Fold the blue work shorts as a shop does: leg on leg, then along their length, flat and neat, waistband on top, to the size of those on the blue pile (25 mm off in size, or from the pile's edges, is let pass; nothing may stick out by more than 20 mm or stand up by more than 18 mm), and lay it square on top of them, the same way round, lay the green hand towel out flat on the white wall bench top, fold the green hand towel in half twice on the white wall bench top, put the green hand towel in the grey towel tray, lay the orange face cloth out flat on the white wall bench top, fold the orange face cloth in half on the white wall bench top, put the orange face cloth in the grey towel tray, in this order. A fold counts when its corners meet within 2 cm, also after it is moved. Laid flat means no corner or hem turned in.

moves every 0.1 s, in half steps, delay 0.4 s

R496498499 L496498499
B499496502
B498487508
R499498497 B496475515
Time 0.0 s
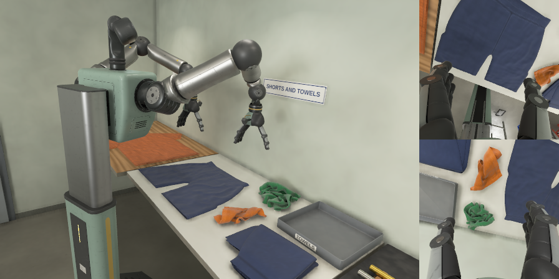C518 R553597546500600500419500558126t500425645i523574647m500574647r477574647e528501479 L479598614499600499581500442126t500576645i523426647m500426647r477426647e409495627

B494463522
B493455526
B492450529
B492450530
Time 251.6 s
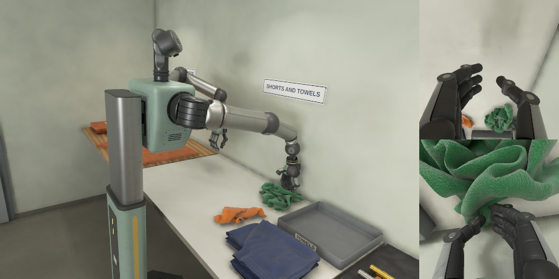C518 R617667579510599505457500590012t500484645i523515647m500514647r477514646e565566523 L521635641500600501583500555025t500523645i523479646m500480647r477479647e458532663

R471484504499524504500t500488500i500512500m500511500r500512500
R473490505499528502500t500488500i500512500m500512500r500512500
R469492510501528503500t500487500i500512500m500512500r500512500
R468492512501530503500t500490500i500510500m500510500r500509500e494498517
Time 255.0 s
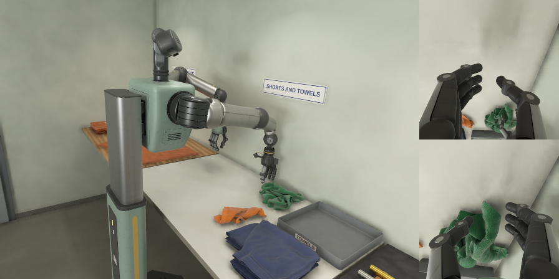C518 R589668599500600499564500577058t500462645i523538647m500538647r477538647e554568540 L521635641500600501583500555025t500523645i523479646m500480647r477479647e458533663

R500522494
R498512495500502500500
R498504495500502500500
hold
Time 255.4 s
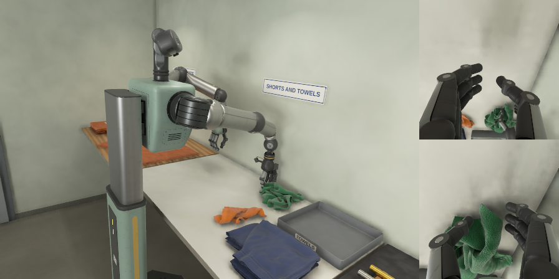C518 R590675599500600500569500572059t500461645i523538647m500538647r477538647e550574544 L521635641500600501583500555025t500523645i523479646m500480647r477479647e458533663

hold
hold
hold
hold
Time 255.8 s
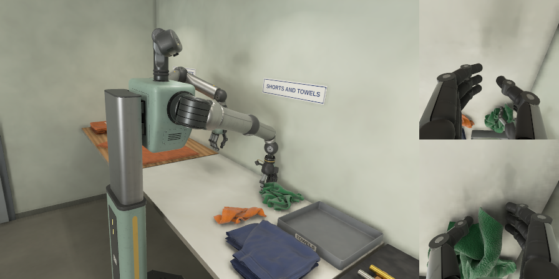C518 R591678599500600500570500571059t500461645i523538647m500538647r477538647e547576546 L521635641500600501583500555025t500523645i523479646m500480647r477479647e458533663

R495496490
hold
hold
hold
hold
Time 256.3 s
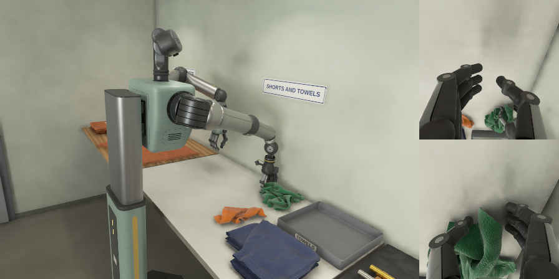C518 R591678599500600500570500571059t500461645i523538647m500538647r477538647e547576546 L521635641500600501583500555025t500523645i523479646m500480647r477479647e458533663

hold
R496498494
R496500492t500502500i500498500m500498500r500498500
R496502492t500503500r500499500
Rt500507499i500496499m500496499r500497499
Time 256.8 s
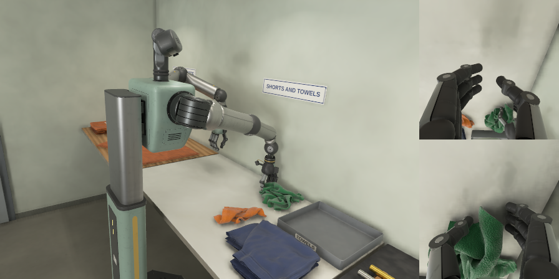C518 R591678599500600500570500571059t500461645i523538647m500538647r477538647e548576545 L521635641500600501583500555025t500523645i523479646m500480647r477479647e458533663

R494500494t500502500i500497500m500497500r500497500
R494500494t500504500
R494500494t500508499i500495500m500495500r500495500
Rt500501500i500498500m500499500r500499500
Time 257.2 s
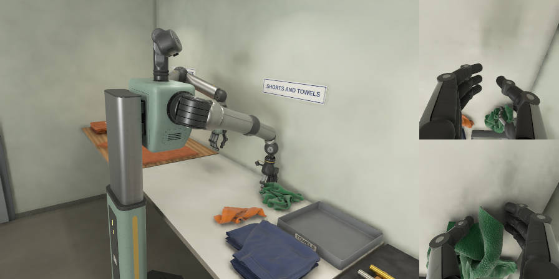C518 R591679599500600500570500571056t500462645i523537647m500536647r477537647e548576545 L521635641500600501583500555025t500523645i523479646m500480647r477479647e458533663

Rt500501500i500499500m500499500
Rt500500501i500498500m500499500r500499500
R495502492i500499500m500499500r500500501
Rt500504500i500498500m500498500r500498500
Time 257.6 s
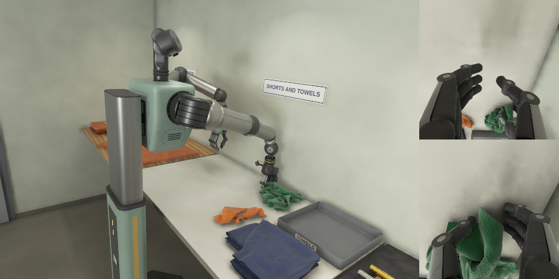C518 R591679599500600501570500571046t500468645i523533646m500532646r477533646e547577546 L521635641500600501583500555025t500523645i523479646m500480647r477479647e458533663

R493500491t500509498i500495499m500495499r500496499
Rt500514497i500493499m500493499r500493499
Rt500517495i500490498m500491498r500490498
Rt500515496i500490499m500491499r500490499
Rt500508498
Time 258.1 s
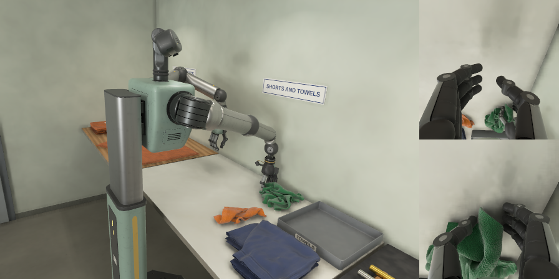C518 R591679599500600500570500571042t500471645i523532646m500530646r477531646e547577546 L521635641500600501583500555025t500523645i523479646m500480647r477479647e458533663

R496498494t500499502i500498501m500498501r500498501
R496500494t500495503
Rt500494503
Rm500501501
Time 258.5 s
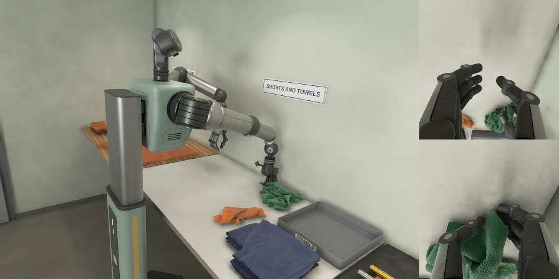C518 R591679599500600500570500571018t500486641i523523645m500522645r477522645e547577545 L521635641500600501583500555025t500523645i523479646m500480647r477479647e458533663

Ri500501501
Rt500497501
R494500494t500496501r500501501
Rt500495501i500501501m500502501
hold
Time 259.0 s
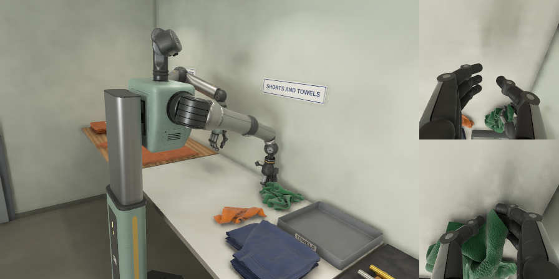C518 R591679599500600500570500571019t500482643i523520645m500519645r477520645e546577547 L521635641500600501583500555025t500523645i523479646m500480647r477479647e458533663

Rt500496501i500501501m500502501r500501501
R494500494t500496501
Rt500496502i500501502m500502502
hold
Rt500499501i500500501m500500501r500500501
R495502492t500502500i500499500m500499500r500498500
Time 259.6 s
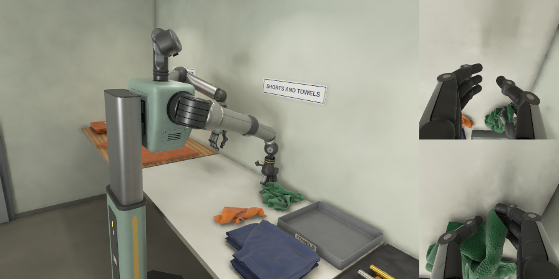C518 R591679599500600500570500571024t500478644i523520646m500520646r477520646e546577546 L521635641500600501583500555025t500523645i523479646m500480647r477479647e458533663

R497500490t500507498i500497499m500496499r500496499
R500500489t500513496i500494498m500494498r500493498
Rt500516494i500492497m500491497r500491497
R499500491t500515494i500492498m500492498r500491498
R499498491t500511495i500493498m500493498r500493498
R499496491t500508497i500494499m500495499r500495499
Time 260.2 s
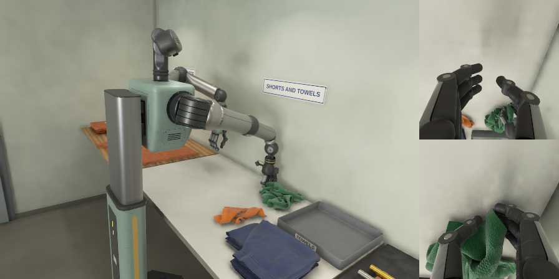C518 R591679598500600500570500571017t500482644i523517646m500517646r477517646e547577546 L521635641500600501583500555025t500523645i523479646m500480647r477479647e458533663

R499498491m500494499
R498500493t500507498i500497500r500497500
R498500493i500498500m500493499
Rr500498500
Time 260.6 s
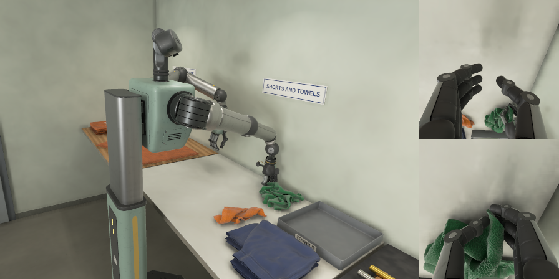C518 R592680598500600500570500571001t500493640i523509644m500512644r477509644e546578547 L521635641500600501583500555025t500523645i523479646m500480647r477479647e458533663

Rt500508497i500498500m500492498r500498500
Ri500498500r500498500
Rt500509496i500498500m500491498r500498499
R496500492t500510496i500498500r500498499
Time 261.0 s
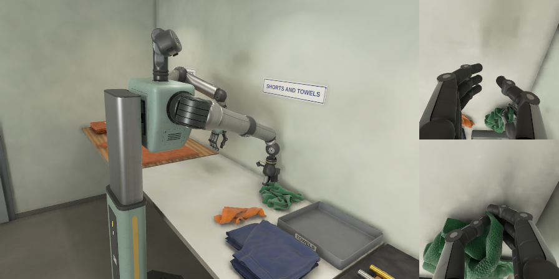C518 R593680598500600500570500571000t500493641i523506643m500511645r477506644e544578548 L521635641500600501583500555025t500523645i523479646m500480647r477479647e458533663

hold
R496498492i500498499m500490497r500498500
Rt500510495
Rt500511495m500489497r500498500
Ri500499500
hold
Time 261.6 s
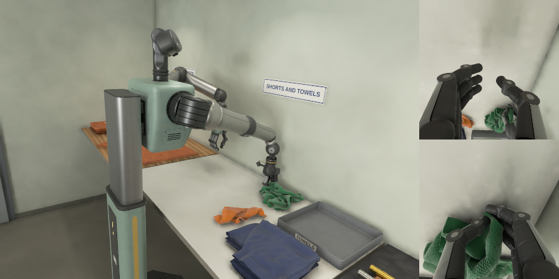C518 R593679598500600500570500571000t500494641i523503643m500512646r477504643e544578548 L521635641500600501583500555025t500523645i523479646m500480647r477479647e458533663

Ri500499500m500488496
Rt500511494i500499500r500499500
Ri500499500
Ri500499500
Rt500512494r500499500
R496496494
Ri500499500m500487496
R494496494e512494491
R493492491r500499500e521488484
R495486490i500499500e521486484
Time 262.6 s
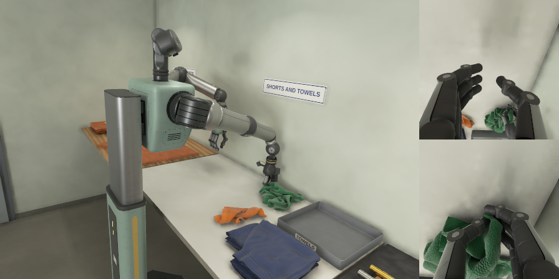C518 R593679598500600500570500571000t500494642i523501643m500512646r477501643e545578548 L521635641500600501583500555025t500523645i523479646m500480647r477479647e458533663

R495480492m500486495
R495476492
R492472493t500511494
R494470494
